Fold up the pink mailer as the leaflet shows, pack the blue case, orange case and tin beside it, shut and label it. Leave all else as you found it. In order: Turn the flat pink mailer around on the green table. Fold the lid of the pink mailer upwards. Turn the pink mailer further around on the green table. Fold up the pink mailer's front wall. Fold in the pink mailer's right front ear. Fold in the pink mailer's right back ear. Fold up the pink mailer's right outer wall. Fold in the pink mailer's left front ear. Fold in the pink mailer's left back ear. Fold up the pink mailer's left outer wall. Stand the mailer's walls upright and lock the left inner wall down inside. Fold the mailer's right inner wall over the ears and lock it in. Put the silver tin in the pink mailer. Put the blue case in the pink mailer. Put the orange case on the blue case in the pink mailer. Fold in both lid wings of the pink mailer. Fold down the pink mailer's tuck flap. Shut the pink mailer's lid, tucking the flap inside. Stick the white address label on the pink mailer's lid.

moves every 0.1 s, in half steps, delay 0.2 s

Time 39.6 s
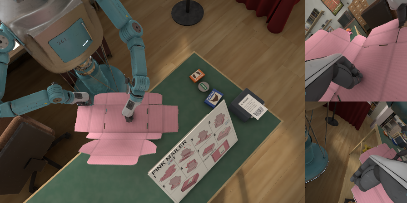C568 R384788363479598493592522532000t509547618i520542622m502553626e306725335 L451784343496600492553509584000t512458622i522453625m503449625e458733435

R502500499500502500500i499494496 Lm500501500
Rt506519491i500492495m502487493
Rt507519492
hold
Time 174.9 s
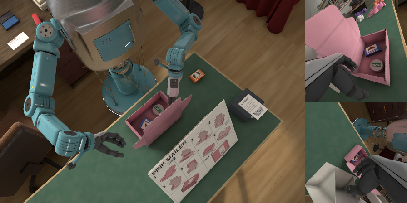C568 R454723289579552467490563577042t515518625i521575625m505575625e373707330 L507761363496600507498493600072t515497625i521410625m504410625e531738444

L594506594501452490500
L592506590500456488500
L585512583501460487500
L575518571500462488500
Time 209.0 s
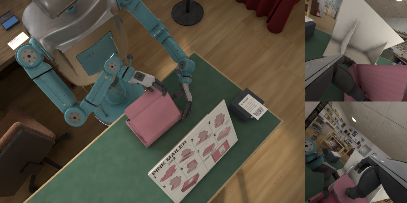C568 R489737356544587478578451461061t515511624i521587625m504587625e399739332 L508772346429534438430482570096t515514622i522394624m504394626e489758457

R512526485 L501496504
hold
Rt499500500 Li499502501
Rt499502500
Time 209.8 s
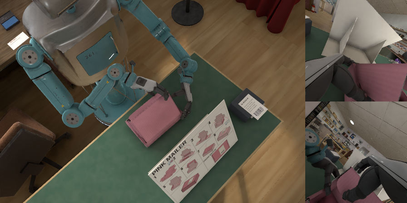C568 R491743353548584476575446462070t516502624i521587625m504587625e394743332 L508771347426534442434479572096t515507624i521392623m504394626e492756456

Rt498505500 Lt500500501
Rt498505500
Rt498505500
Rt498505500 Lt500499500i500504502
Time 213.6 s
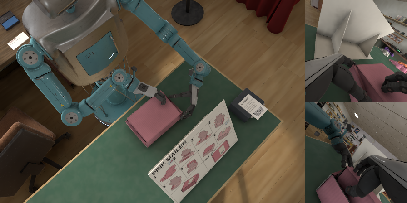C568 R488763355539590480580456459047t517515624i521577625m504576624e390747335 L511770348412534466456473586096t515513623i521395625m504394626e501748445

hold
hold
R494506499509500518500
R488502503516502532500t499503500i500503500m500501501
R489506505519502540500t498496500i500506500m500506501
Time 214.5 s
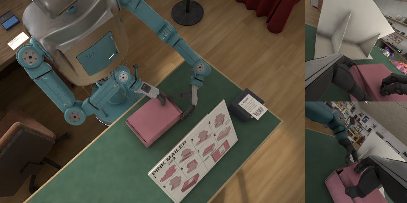C568 R486764357517598491587481455057t516512624i521584625m505584625e396744336 L511770348412534466456473586096t515513623i521395625m504394626e501748445

R504512499513500527500
R502510499508500516500
Rm500501501
R497514499
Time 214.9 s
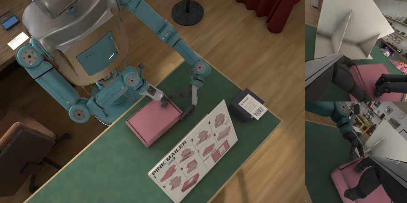C568 R486766357496600502589505454065t515507624i521587625m504587624e403740337 L511770348412534466456473586096t515513623i521395625m504394626e501748445

Ri500499501
Rm500502502
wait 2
R497504499t500505500i500496500m500495501e504492495 L522494505t500493502i500506501m500506500
R497492499m500495500 L541484512t500487502i500511501m500511500
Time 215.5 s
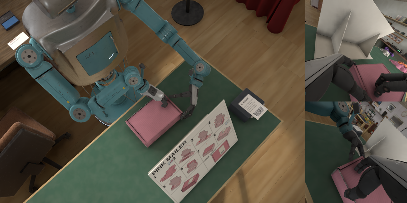C568 R486766357495600503588506454064t515507624i521586626m504586625e404740338 L511770348412534466456473586096t515513623i521395625m504394626e501748445

R498480501t500505500 L550464518502500496500t500486501i500510500m500511500
R494470499501498502500t500504500i500496500m500494500 L544446524504502495500i500507499m500511500
R473472484502494503500t500504500i500496500m500495500e485486474 L540434531507502493500i500508499m500512500
R449476466505488504500t500504500i500495500m500495500e460476442 L534438542512502490500i500511500m500512500
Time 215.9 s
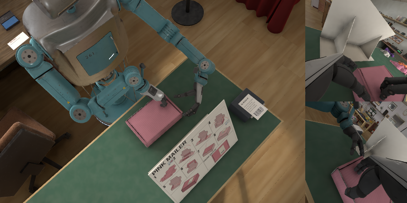C568 R486764357493600504588508454056t515512624i521583626m504582625e405738337 L517767350413535466456473585083t514502625i521407626m504404626e504745444

R428476456507482503500t500504500i500495500m500494500e436464420 L530454564521500489500t500498498i500511500m500512500
R417474456506476501500t500504500i500494500m500494500e419470424 L525474586531500489500t500492500i500512500m500512500
R411470458503474501500t500504500i500494500m500494500e410480439 L523486602538500489500t500489500i500512500m500512500
R409470459502474499500t500504500i500493500m500494500e405484450 L522492610541498490500t500489500i500505500m500506500
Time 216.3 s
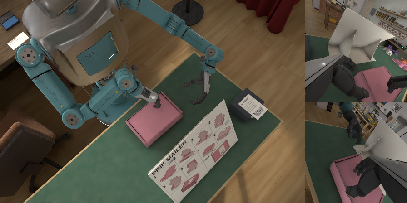C568 R476758351491599505592511461045t515516624i521577626m504575626e397734326 L525755360415544471454468583063t515496625i521418626m504418626e511739451

R406470459499474498500t500504500i500493500m500494500 L520490616545496488500t500490500i500506500m500505500
R404470460496474498500t500504500i500493500m500494500 L519488617546494487500t500489500i500503500
R407470460494476499500t500505500i500493500m500494500 L519488617545490485500t501498499i500505499m500503499
R410470461491478501500t500505500i500493500m500494500e403476482 L518488615547488484500t501489497i500509497m500505498
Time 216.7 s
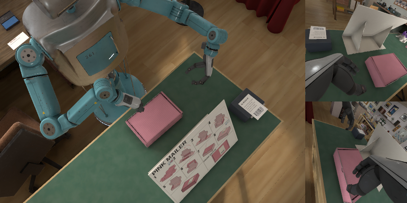C568 R457752343491600504597510479032t515521624i521569626m504568626e377730315 L530753383420558484449449570040t515483625i521428626m504429626e516732466

R417474461489482502500t500505500i500493500m500494500e411476491 L518488615547488484500t500497500i501500500m500500499
R427480464489486502500t500505500i500493500m500494500e418474496 L518488615546486482500t500493499i500502500m500501500
R454488477494490499500t500505500i500493500m500494500 L516490616545484481500t501489498i500505499m500503500
R482494490501490494500t499505500i500493500m500494500 L518488615545482481500t500502501i500497501m500499501
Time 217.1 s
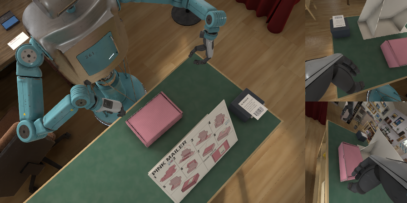C568 R439746334492600497599508494019t516526625i521560626m504560626e357725311 L534751407428570498438437546025t516474623i521436624m504433624e519721481

R499500498503492493500t499506500i500494499m500494499 L519490617543480482500
R502502499501496494500t500506500 L519492617543480482500
R500500500499498496500t500506500 L516492616542480480500i500498500
Rt500506500 L516490616542478480500
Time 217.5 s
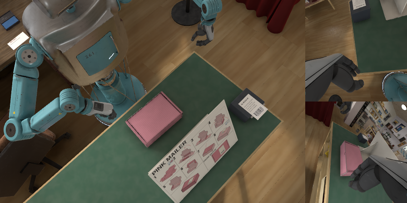C568 R433744331495600495600505501005t515532625i521552626m504552626e347722312 L538749432438577513424437516025t516472624i521433625m504433625e517709495

R498502501498498497500t500506500 L512488621542478480500
R500502500496498498500t500503499 L507488617538480482500e470384527
R500500500t501509497i500494498m500497499 L503492577524488489500e478434514
Rt502519492i499487494m501494497 L502496529509494496500e492476503
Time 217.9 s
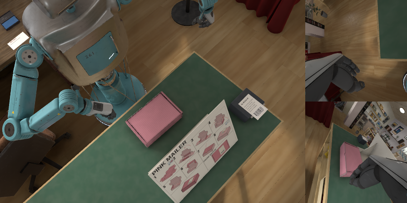C568 R433745331498600494600502502000t515539625i521551625m504550625e346722312 L542747457446580527416448486029t515475625i521431625m504432625e513687505

Rt502521491i498486494m501494497 Le502498496
Rt502512496i498492497m500497499
Rt501502499i500498499m499500500
Rt501501499i502498499m499501500
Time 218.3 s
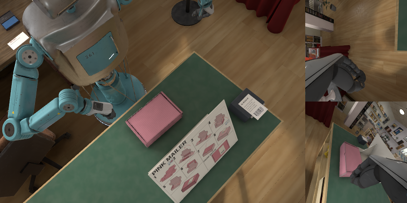C568 R433745331498600493600502503000t514543623i521549625m505548624e346722312 L543746468448579533414455475029t515475625i521431625m504432625e510678507

Rt501501499m500501500
R501500502
hold
hold
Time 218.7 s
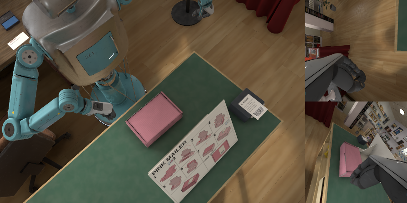C568 R433745331498600493600502503000t514541623i521551625m504549624e346722312 L543746467448579533414455475029t515475625i521431625m504432625e510678507

hold
B500502498
B500506490
B500513480
B499520469
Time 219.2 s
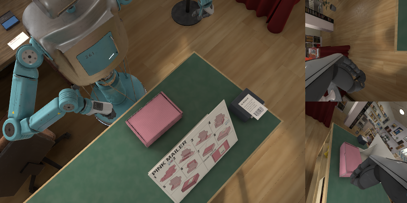C568 R433745331498600493600502502000t514541623i521551625m504549624e346722312 L543746467449579533414455475029t515475625i521431625m504432625e510678507

B499526459
B500532450
B501537442
B501541436
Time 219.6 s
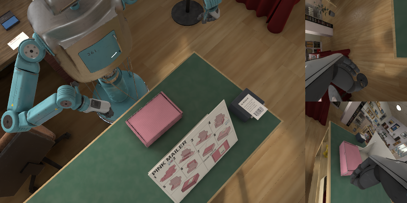C568 R430744334498600493600502494000t514541623i521551625m504549624e341722322 L551746460452579537413455483029t515475625i521431625m504432625e522678502

B501545430
B501548425
B501549422
B501550421
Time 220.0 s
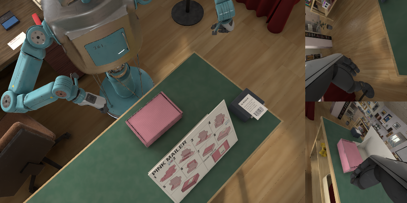C568 R424745340496600494597502475000t514541623i521551625m504549624e335722346 L567746441460579546411455500029t515475625i521431625m504432625e547678487

B501550421
B501549423
B501547426
B501545430
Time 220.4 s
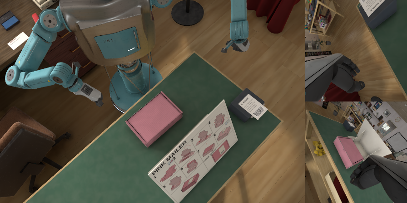C568 R419744350495600495588502453000t514541623i521551625m504549624e334722376 L581746413472579554413455521029t515475625i521431625m504432625e573678463

B501541435
B501536442
B500531451
B500526460
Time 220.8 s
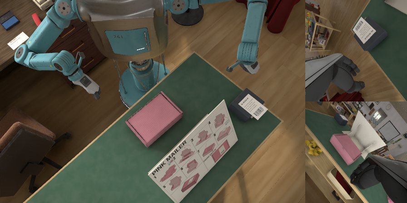C568 R416744359494600496576502435000t514541623i521551625m504549624e338722403 L589746386484579559420454539029t515475625i521431625m504432625e591678437

B499520469
B499513479
B500506490
hold
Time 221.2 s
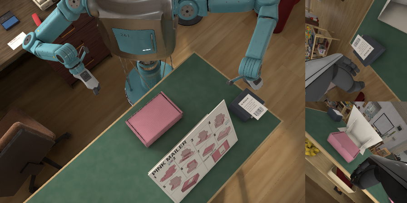C568 R416744364493600497567502426000t514541623i521551625m504549624e344722418 L590746369492579561426454549029t515475625i521431625m504432625e599678420

hold
hold
hold
hold
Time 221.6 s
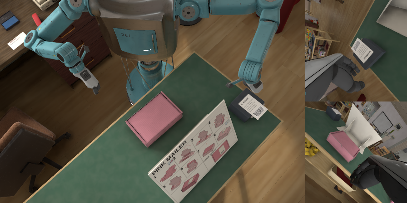C568 R415745365493600497566502425000t514541623i521551625m504549624e345722420 L590746367493579561426455550029t515475625i521431625m504432625e599678417

L524514463497498514500
L548528428491498527500
L564538415489496534500
L566538419486496533500
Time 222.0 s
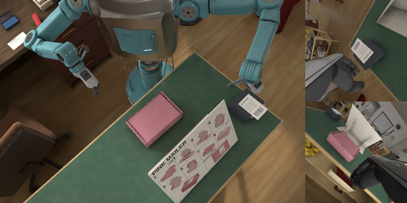C568 R415744365493600497566502425000t514541623i521551625m504549624e345722420 L591746364490579560428453550029t515475625i521431625m504432625e600680416

L563538421484494530500
L560538423481494526500
L551536424485498521500
L539528432489502517500
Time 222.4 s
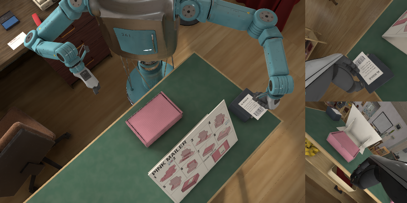C568 R415744365493600497566502425000t514541623i521551625m504549624e345722420 L604754347469580552439441553029t515475625i521431625m504432625e597703408

L519516456494502509500
hold
hold
hold
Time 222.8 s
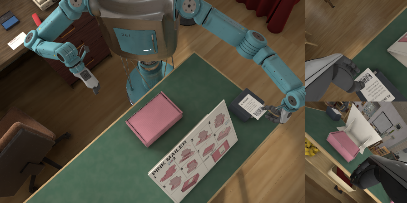C568 R415745365493600497566502425000t514541623i521551625m504549624e345722420 L611760334457578546446438557029t515475625i521431625m504432625e588710391

hold
L501520502
L501538504
L497544507
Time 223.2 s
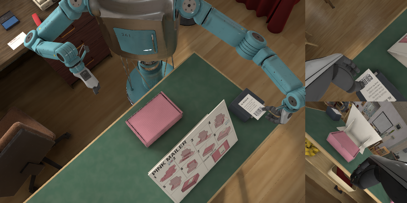C568 R415745365493600497566502425000t514541623i521551625m504549624e345722420 L611760334458579545446438557029t515475625i521431625m504432625e588710391

L493534507
L487520513
L483508518
L487502513
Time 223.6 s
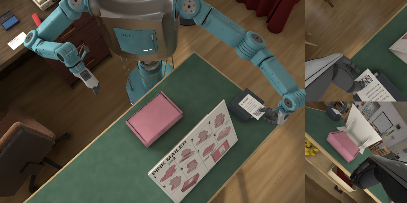C568 R415745365493600497566502425000t514541623i521551625m504549624e345722420 L611768335458579545446438557029t515475625i521431625m504432625e588713393

L494500506
hold
hold
hold
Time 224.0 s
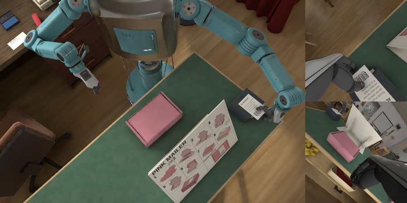C568 R415745365493600497566502425000t514541623i521551625m504549624e345722420 L608769337458579545446438557029t515475625i521431625m504432625e590714398

Lt500494500i500505500m500505500
hold
Lt500494500i500505500m500505500
Lt500495500i500505500m500505500
Lt500495500i500505500m500505500
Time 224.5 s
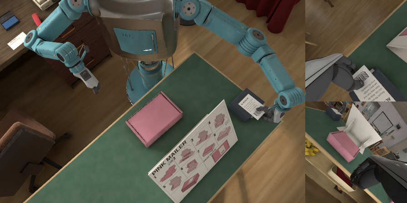C568 R415745365493600497566502425000t514541623i521551625m504549624e345722420 L608769337458579545446438557020t515470625i521435625m504436625e590714398

Lt500495500i500505500m500505500
Lt500500499i500505500m500505500
Li500506500m500505500
Li500503500m500506500
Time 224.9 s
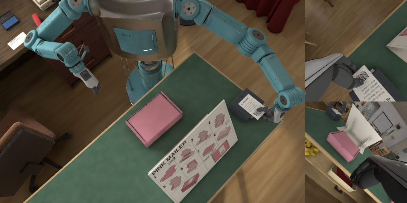C568 R415745365493600497566502425000t514541623i521551625m504549624e345722420 L608768337458579545446438557011t515467625i521440626m504442626e590714398

Li500503499m500503500
Lt500495499i499506498m500500499
Lt501491498i499508497m500501498
Lt501488497i499509497m500502498
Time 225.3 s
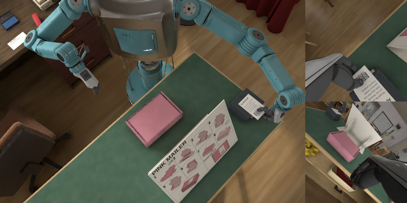C568 R415745365493600497566502425000t514541623i521551625m504549624e345722420 L609769337458579545446438557008t515467624i522442626m504447626e590714397

hold
hold
Lt501490497m500502499
hold
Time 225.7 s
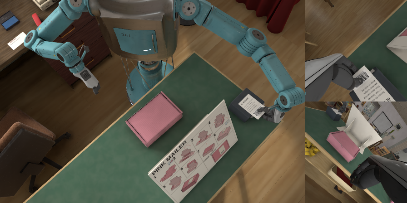C568 R415745365493600497566502425000t514541623i521551625m504549624e345722420 L608768337458579545446438557003t515464624i521447624m504448624e590714397

hold
L502494499
L503482498499500498500i500504499
L503458498495500496500t501490497
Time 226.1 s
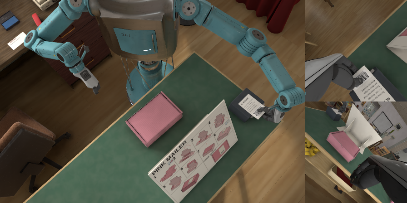C568 R415745365493600497566502425000t514541623i521551625m504549624e345722420 L608768337458579545446438557002t515464624i521447624m504448624e590714397

L502434499490500492500m501503499
L494412509489500490500t500494498i500503499
L483398518492500491500t500494498e532442546
L480390520493500493500m500503499e528428546
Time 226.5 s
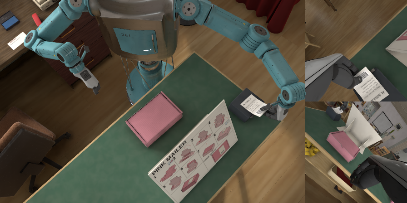C568 R415745365493600497566502425000t514541623i521551625m504549624e345722420 L609758337461582542444443560000t516460623i521449624m504449624e593711400

L480398520493500493500i499504499e521432536
L488436515t500493498
L494476506
hold
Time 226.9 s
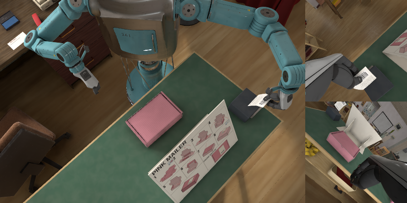C568 R415744365493600497566502425000t514541623i521551625m504549624e345722420 L605737341466587537441450563000t516461623i521449625m504449624e599697409

hold
hold
B500498503
B502493512
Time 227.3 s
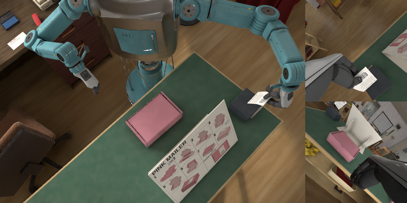C568 R415745365493600497566502425000t514541623i521551625m504549624e345722420 L605736341466586537441450563000t515461623i520449625m504449624e599696410

B504487524
B507480536
B509474547
B510468557
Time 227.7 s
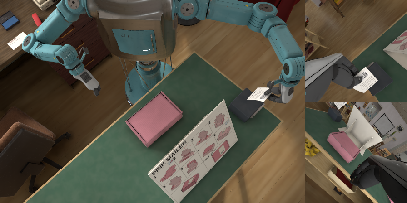C568 R416745362493600497569502428000t514541623i521551625m504549624e343722415 L606736347464586535438450560000t515461623i520449625m504449624e598696414

B512464565
B514461571
B515459575
B515458577
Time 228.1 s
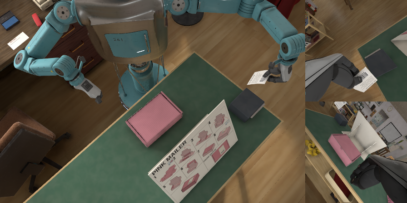C568 R419744351494600495581502441000t514541623i521551625m504549624e339722392 L609736371458586528428450548000t515461623i520449625m504449624e589696433

B514459576
B514461573
B513463568
B512466562
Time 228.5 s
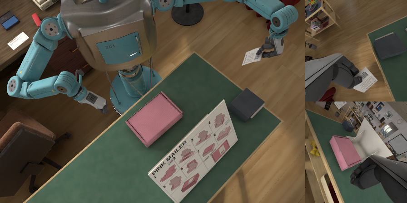C568 R426745338495600494592502462000t514541623i521551625m504549624e339722359 L607736401453586518419450530000t515461623i520449625m504449624e573695457

B510471553
B508477543
B505483532
B503489520
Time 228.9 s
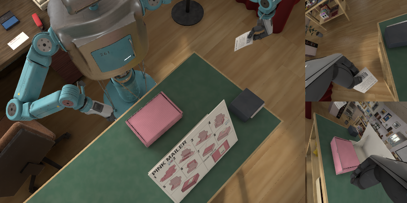C568 R434745329496600494598502479000t514541623i521551625m504549624e344722333 L600736423451586509415450515000t515461623i520449625m504449624e556695473

hold
hold
hold
hold
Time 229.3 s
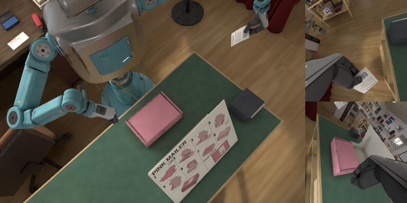C568 R436745327497600493599502484000t514541623i521551625m504549624e347722324 L598736429450587507414450511000t515461623i520449625m504449624e549696478

hold
hold
L496504493500504500500
L483514478500510500500
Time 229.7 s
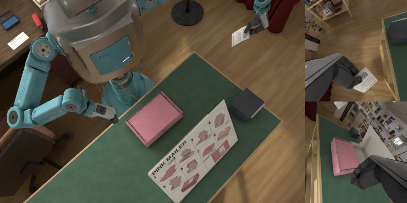C568 R436745327497600493599502483000t514541623i521551625m504549624e347722324 L598736429450586507414450511000t515461623i520449625m504449624e550696478

L465528454500522500500
L441538424500536500500e506528480
L416540397500550500500e509542463
L397534379500562500500t499492498m500503499e512552442
